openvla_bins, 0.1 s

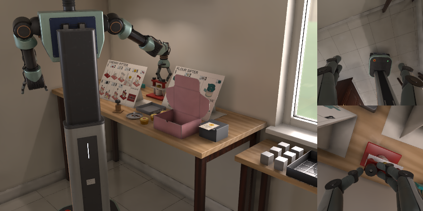R 39 -193 2551, 1 95 32, -93 -11 35, 30, tips 0 -24 146, 12 23 147, -12 23 147. L -815 -101 2293, 1 95 32, 93 -13 35, 126, tips 0 75 145, 12 -74 147, -12 -74 147. Base. Camera 796, -1 -95 -32

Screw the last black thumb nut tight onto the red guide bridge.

128 128 129 129 87 114 61 128 128 128 128 128 128 128 128 128 128 128 128 128 128 128 255 128 128 128 128 128 128 128 128 128 128 128 128
